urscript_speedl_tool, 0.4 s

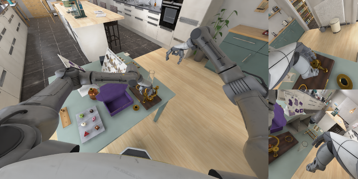R 301 400 613, 0 100 0, -75 0 66, 74, tips 11 6 134, 25 96 136, 7 96 135, -11 43 72. L 88 579 428, -3 100 -1, -100 -3 1, 35, tips 14 -25 134, 26 -77 135, 6 -77 135, -11 -43 71. Base. Camera 735, 0 78 63, 100 0 0

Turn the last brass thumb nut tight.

speedl(in_tool([0.000, 0.001, 0.000, 0.00, 0.00, 0.00]), a=5) # right
rq_move(74) # right
set_thumb([0.000, 0.000, 0.000]) # right
set_index([0.000, 0.000, 0.000]) # right
set_middle([0.000, 0.000, 0.000]) # right
set_ring([0.000, 0.000, 0.000]) # right
speedl(in_tool([-0.001, 0.003, -0.003, 0.00, 0.02, -2.05]), a=5) # left
rq_move(168) # left
set_thumb([0.000, 0.000, 0.000]) # left
set_index([0.000, 0.000, 0.000]) # left
set_middle([0.000, 0.000, 0.000]) # left
set_ring([0.000, 0.000, 0.000]) # left
set_base([0.000, 0.000, 0.000])
